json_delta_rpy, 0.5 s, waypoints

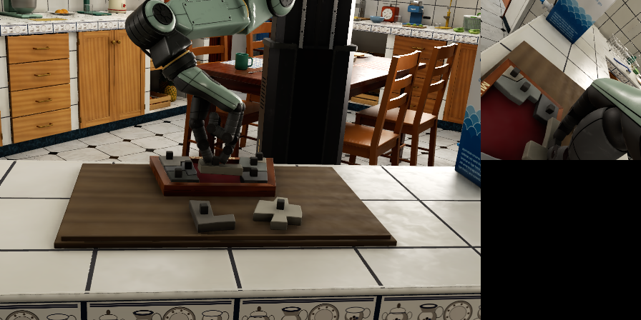R 519 -369 995, 11 -1 -99, 19 98 1, 1, tips 19 42 149, 21 70 151, 8 54 76, -13 52 68. Base. Camera 1538 -542 1325, -93 20 -31, 19 98 6

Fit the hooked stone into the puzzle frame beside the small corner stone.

{"arm": {"position": {"x": -1.2, "y": -0.5, "z": -3.6}, "rotation": {"roll": 0.4, "pitch": 0.3, "yaw": 1.1}, "grip": 0.00, "thumb": {"thumb_x": 0.9, "thumb_y": 8.0, "thumb_z": -2.1}, "index": {"index_x": 1.1, "index_y": -8.2, "index_z": -2.4}, "middle": {"middle_x": -0.1, "middle_y": -0.3, "middle_z": 0.5}, "ring": {"ring_x": 0.0, "ring_y": 0.1, "ring_z": 0.0}}, "base": {"forward": 0.2, "left": 0.0, "turn_left": 0.0}}
